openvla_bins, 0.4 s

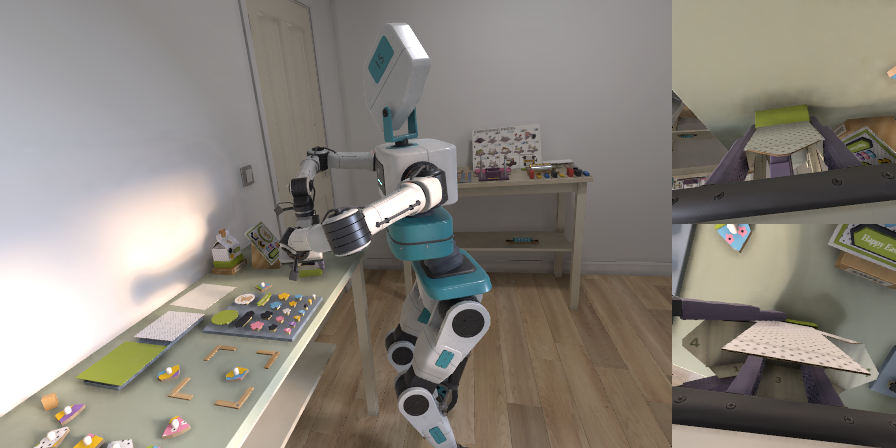R -82 127 1292, 13 95 29, 4 -30 95, 48. L -90 145 1277, 11 38 92, -99 10 8, 76. Base. Camera 1377, -12 -95 -29

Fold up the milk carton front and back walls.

128 128 128 128 128 128 95 128 128 128 128 128 128 164 128 128 128
